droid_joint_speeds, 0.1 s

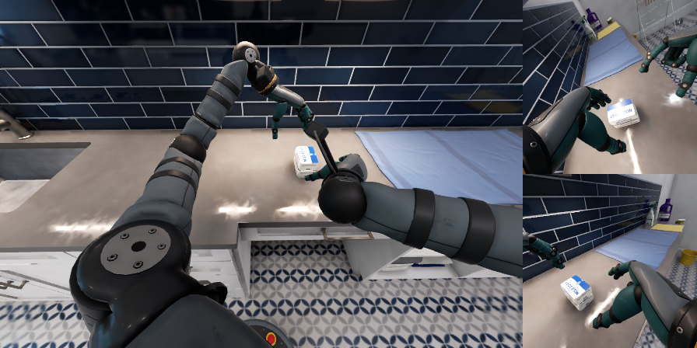R joints 107 1 -101 106 -139 80 -29, 461 163 1043, 37 57 -73, 91 -38 16, 90, tips 15 -6 125, 23 99 126, 6 99 125, -10 40 66, -21 39 60. L joints 68 54 -25 75 86 -95 -19, 501 312 1071, -3 -16 -99, -83 56 -7, 84, tips 15 3 124, 21 -96 126, 4 -96 125, -12 -97 122, -28 -97 106. Torso joints 707. Camera 114 60 1351, 50 49 -71, 70 -72 0

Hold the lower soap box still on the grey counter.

[-0.77, -0.34, 0.04, -0.54, -0.97, 0.15, 0.41, 0.07, 0.000, 0.000, 0.000, 0.000, 0.000, 0.000, 0.000, 0.000, 0.000, 0.000, 0.000, 0.000, 0.000, 0.000, 0.000, 0.33, -0.65, -0.23, -1.20, -0.11, 0.12, -0.97, 0.13, 0.000, 0.000, 0.000, 0.000, 0.000, 0.000, 0.000, 0.000, 0.000, 0.000, 0.000, 0.000, 0.000, 0.000, 0.000, -0.016]
